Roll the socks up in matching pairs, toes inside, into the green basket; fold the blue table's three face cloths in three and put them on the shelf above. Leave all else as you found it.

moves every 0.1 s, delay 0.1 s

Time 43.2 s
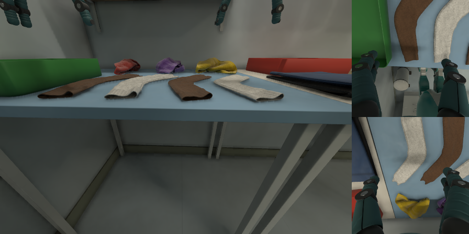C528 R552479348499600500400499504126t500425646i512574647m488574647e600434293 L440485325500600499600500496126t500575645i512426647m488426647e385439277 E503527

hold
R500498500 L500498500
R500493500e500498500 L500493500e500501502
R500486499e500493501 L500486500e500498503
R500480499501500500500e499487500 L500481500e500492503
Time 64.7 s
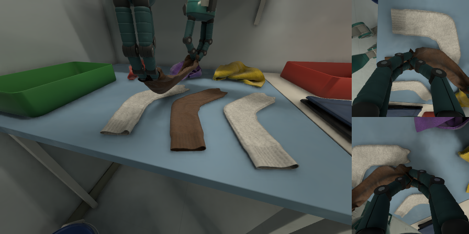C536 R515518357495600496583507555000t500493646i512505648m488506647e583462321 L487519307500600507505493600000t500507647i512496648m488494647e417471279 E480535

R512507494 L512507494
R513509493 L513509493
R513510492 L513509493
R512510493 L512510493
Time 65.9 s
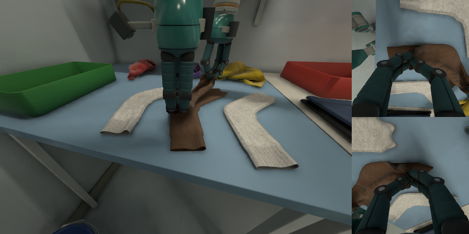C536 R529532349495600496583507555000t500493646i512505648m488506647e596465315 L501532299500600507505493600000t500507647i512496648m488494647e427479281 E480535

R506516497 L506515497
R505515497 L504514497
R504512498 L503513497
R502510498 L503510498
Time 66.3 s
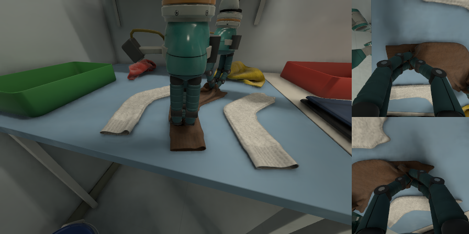C536 R532539347495600496583507555000t500493646i512505648m488506647e599468313 L503540298500600507505493600000t500507647i512496648m488494647e430484281 E480535

R501507499 L502507500
hold
hold
R500500500
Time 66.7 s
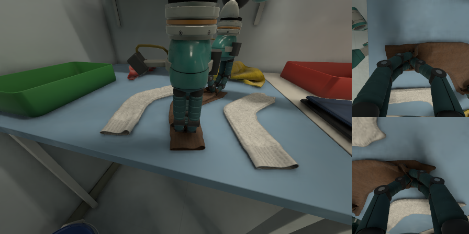C536 R532542347495600496583507555000t500493646i512505648m488506647e599469313 L504542297500600507505493600000t500507647i512496648m488494647e430485281 E480535

hold
R501500500t500513493i500489494m500491495 L500500499t500486492i500511494m500509495
R502500501t500495498i500507498m500508499 L500500498t500504498i500492498m500492499
R502500502t500476500i500523499m500525500 L499500497t500524499i500474499m500475500
R503500502t500470500i500530500m500529500 L499500497t500529500m500474500
R503500502t500476500i500526500m500523500 L500500497t500524500i500475500m500477500
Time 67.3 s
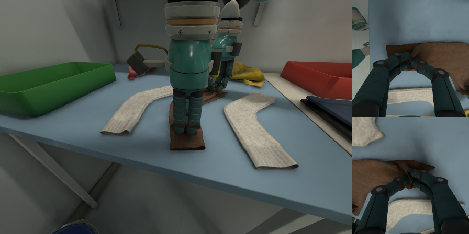C536 R533542347495600496583507555021t500480646i512517647m488520647e599468313 L504542296500600507505493600022t500520646i512482647m488480647e430485280 E480535

R503500502i500514500 L500500497i500487499m500488499
R502500502t500496500i500505500m500504500 L500500496t500504500
R502500502t500499500 L500500497m500498500
R503500501 L500500497i500499500
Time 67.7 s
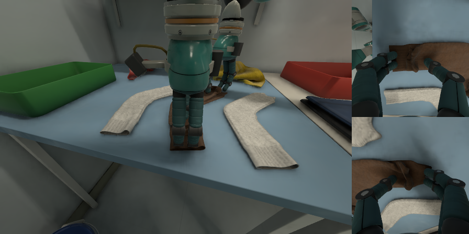C536 R534542348495600496583507555056t500463645i512536647m488536647e600468313 L504542295500600507505493600056t500537646i512465646m488464646e430485280 E480535

R503500501 L500500497
R502500502 L500500497
R502500502 L500500497
R503500502 L500500497
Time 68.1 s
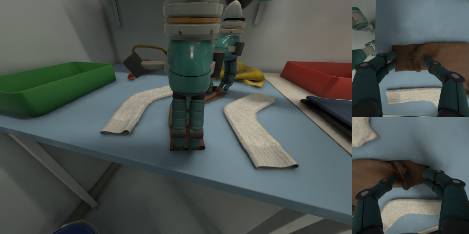C536 R535542349495600496583507555056t500463645i512536647m488536647e600468313 L504542294500600507505493600057t500537646i512464646m488464647e429485280 E480535

R503500502 L500500497
R502500501 L500500497
R502500501 L500500497
R503500502 L500500497
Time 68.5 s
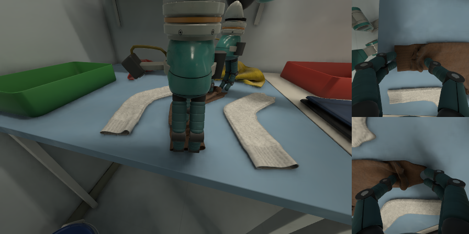C536 R536542349495600496583507555056t500463645i512536647m488536647e601468312 L504542293500600507505493600057t500537646i512464646m488464647e429485280 E480535

R503500502 L500500497
R502497502 L500497498
R501491501 L499492499
R500483500 L500484500
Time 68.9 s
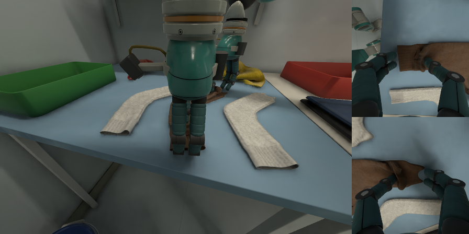C536 R537541350495600496583507555056t500463645i512536647m488536647e601468312 L504542291500600507505493600057t500537646i512464646m488464647e429485280 E480535

R500477500e503486498 L500477499
R495478501 L494477501e495483503
R486485503 L485484504
R479493505 L478492506
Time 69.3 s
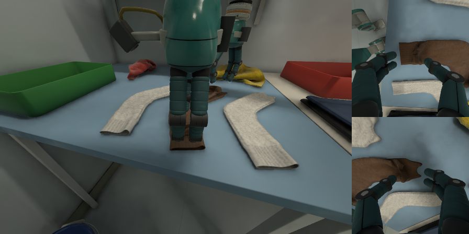C536 R536532351494600496583507555056t500463645i512536647m488536647e600463313 L502532292500600507505493600057t500537646i512464646m488464647e426479281 E480535

R476496506 L474496507
R476498505 L473498507
R475499506 L472499507
R475500506 L472500507
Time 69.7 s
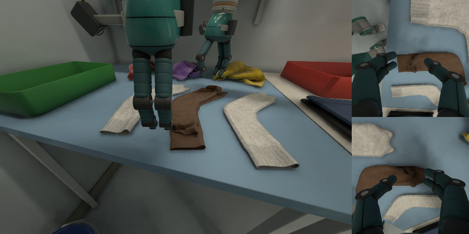C535 R527526352494600496584507554056t500463645i512536647m488536647e593461316 L492526294501600507506493600057t500537646i512464646m488464647e417473278 E480535

R475500505 L473500507
R475500506 L473500507
R476500506 L472500507
R477500505 L473500507
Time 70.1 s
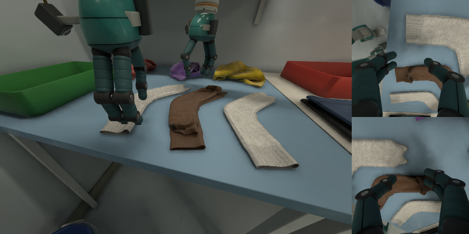C535 R518526355495600496584507554056t500463645i512536647m488536647e585462319 L482526297501600507506493600057t500537646i512464646m488464647e409473275 E480535

R478500505 L476500506
R483500504 L481500505
R488500503 L486500504
R493500502 L492499502
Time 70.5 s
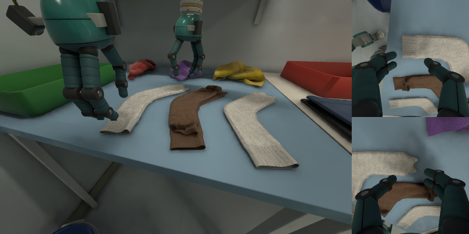C535 R508526357495600496584507554056t500463645i512536647m488536647e575464322 L471526300501600507506493600057t500537646i512464646m488464647e400472269 E480535

hold
L500500500
hold
R500500500t500501500i500499500m500499500 Lt500499500i500501500m500501500
R499501499t500505500i500495500m500495500 L500501501t500495500i500505500m500505500
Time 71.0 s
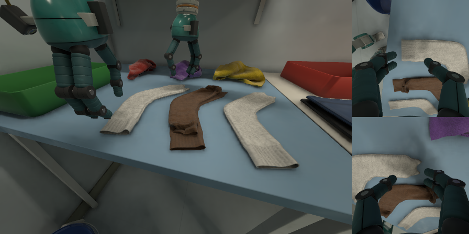C535 R507526357495600496584507554056t500463645i512536647m488536647e575464322 L469526300501600507506493600056t500537646i512464646m488464647e399472269 E480535

R497502499 L500503503499500501500t500495500
R495505498501501499500t500505500i500495500m500495500 L501505505498500501500t500495500i500505500m500505500
R493508497502501497500i500497499 L501507506497500500500t500496499i500502500
R492509496502501497500t500508499i500493499m500493499 L501509507497500500500t500491498i500506499m500507499
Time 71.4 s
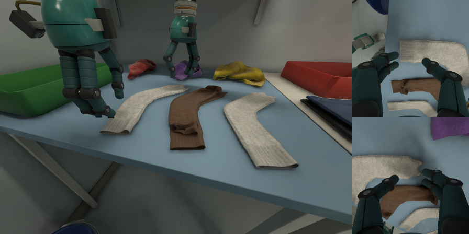C535 R505528356496600498585504553045t500468645i512530647m488531647e573465323 L470528302500600504506496600045t500531646i512469646m488469647e401473270 E480535

R492510496502501498500t500501500i500499500m500499500 L500510507497500500500t500499500i500501500m500501500
R494511498502500498500i500501500m500501500 L500511506498500500500
R495512498501500498500 L501512504498500500500t500504501
R497512499 L500512502
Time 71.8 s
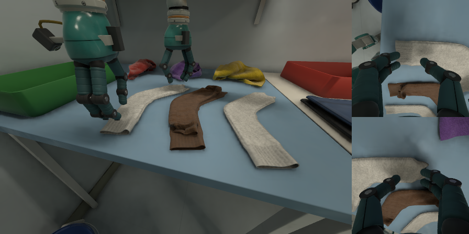C535 R502532355499600500585501553042t500470645i512529646m488529647e570466323 L470532304500600501506499600042t500530645i512471646m488471647e403474271 E480535

R499512499 L500512501
R500512499 L500512500
R500511500 L500511500
R500509500 L500509500
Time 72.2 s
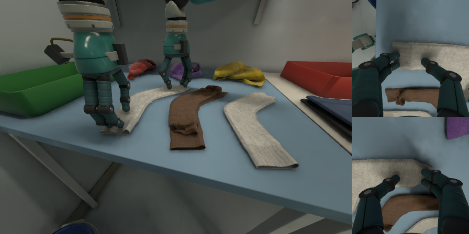C535 R502538355500600500585500553043t500469645i512530646m488530647e568469323 L470538305500600500506500600044t500531646i512471646m488470647e403478270 E480535

R500506500 L500506500
R500504500 L500503500
hold
hold
R499502500t500504500i500496500m500495500 L500501502t500495500i500504500m500505500
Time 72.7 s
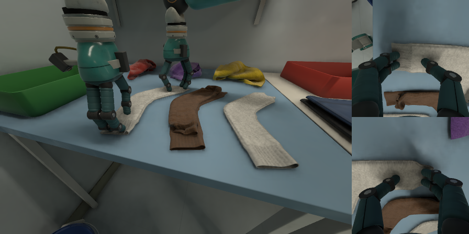C535 R502539355500600500585500553043t500470645i512530646m488530646e568470323 L470540305500600500506500600044t500531646i512471646m488470647e404479270 E480535

R498502499 L500501503
R498502498t500504500i500496500 L500500504t500495500i500504500m500505500
R498502498t500504500i500496500m500495500 L500500504t500495500i500504500m500505500
R498502498t500504500i500496500 L500500503t500495500i500504500m500505500
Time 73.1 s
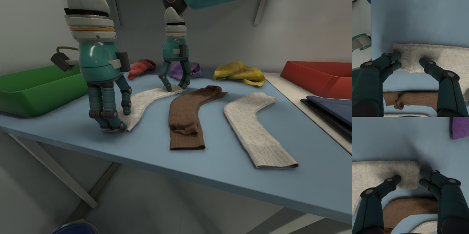C535 R501539355500600500585500553035t500473645i512526646m488525646e568470323 L470540306500600500506500600034t500526646i512475646m488475647e404479271 E480535

R497502498t500504500i500496500m500496500 L500500503t500495500i500504500m500505500
R497502498t500504500i500496500m500496500 L500501503t500495500i500504500m500505500
R498502498t500504500i500496500m500496500 L500501503t500495500i500504500m500505500
R498502498t500504500i500496500m500496500 L500500503t500495500i500504500m500505500
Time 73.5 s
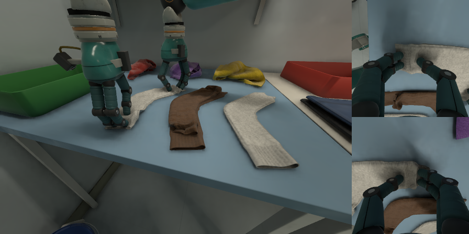C535 R500539354500600500585500553026t500478645i512522646m488521646e567470323 L470540307500600500506500600024t500521646i512479646m488480647e404479271 E480535

R498502498i500496501m500496501 L500500504t500495500i500504500m500505500
R497502498t500503501i500496501m500496501 L500500504t500495500i500504500m500505500
R497502498t500503501i500496500m500496500 L501500503t500495500i500504500m500505500
R498502498t500504501i500495500m500495500 L501501503t500495500i500504500m500505500
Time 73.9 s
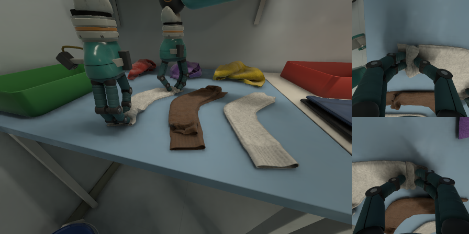C535 R499539353500600500585500553018t500482645i512517647m488517647e566470323 L470540308500600500506500600013t500515646i512483646m488486647e405479271 E480535

R498502498t500504500i500495500m500495500 L500501503t500495500i500504500m500505500
R498502498t500505500i500495500m500495500 L500500503t500495500i500504500m500505500
R498503498t500505500i500495500m500495500 L500500503t500494500i500504500m500505500
Rt500504500i500495500m500495500 Lt500494500i500504501m500505500
